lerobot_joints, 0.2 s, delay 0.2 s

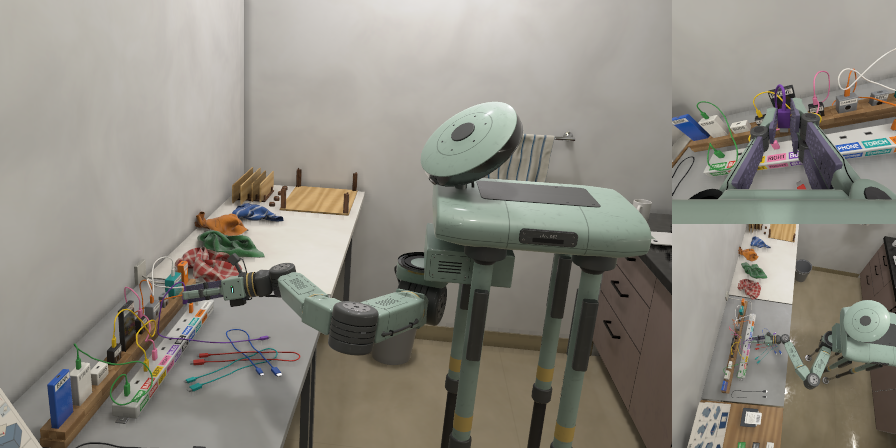R joints -72 101 88 134 -21 -64 105, 810 41 1014, 97 6 -23, 0 -96 -27, 16. Torso joints 618. Base. Camera 281 1556 1734, 10 -94 -31, -99 -12 4
{"j1.pos": -71.8, "j2.pos": 101.2, "j3.pos": 88.5, "j4.pos": 133.5, "j5.pos": -20.9, "j6.pos": -64.1, "j7.pos": 105.3, "grip.pos": 13, "t1.pos": 617.9, "forward.pos": 0.0, "left.pos": 0.0, "turn_left.pos": 0.0}

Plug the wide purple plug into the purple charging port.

{"j1.pos": -72.2, "j2.pos": 93.5, "j3.pos": 94.5, "j4.pos": 132.8, "j5.pos": -10.3, "j6.pos": -62.2, "j7.pos": 102.1, "grip.pos": 0, "t1.pos": 617.9, "forward.pos": 0.0, "left.pos": 0.0, "turn_left.pos": 0.0}
